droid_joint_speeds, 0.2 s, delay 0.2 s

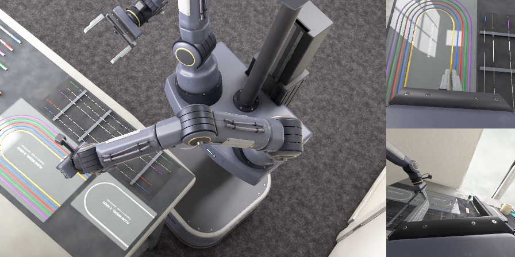R joints 72 -4 -13 145 86 84 -3, 299 -368 227, 99 12 -7, 14 -92 37, 110. L joints -37 72 -16 60 30 43 111, 565 -197 27, 8 -49 -87, -98 -17 0, 4. Torso joints 485. Camera 902 405 1661, -39 -24 -89, -74 66 15

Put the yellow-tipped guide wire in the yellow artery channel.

[0.00, 0.00, 0.00, 0.00, 0.00, 0.00, 0.00, 0.00, 0.36, -0.55, 0.36, 0.64, 0.21, -0.27, -0.58, 0.60, 0.000]
